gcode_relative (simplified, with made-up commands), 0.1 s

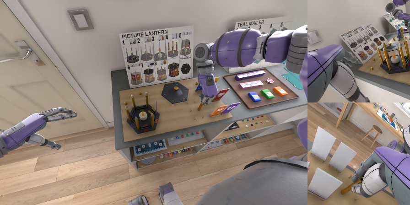R 344 -380 920, 0 0 -100, -99 12 0, 5, tips 15 34 125, 24 53 126, 6 55 126, -10 41 66. L 366 207 993, 12 -45 -88, -67 62 -40, 96, tips 15 12 123, 21 -106 124, 4 -106 125, -13 -107 122. Base. Head -21 55. Camera 98 -25 1401, 54 -20 -82, -35 -94 0

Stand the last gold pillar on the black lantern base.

T1 G91 G1 X0.0 Y0.0 Z0.0 A0.0 B0.0 C0.0 S0.0
T1 M100 (middle) 0.2 -0.9 -0.6
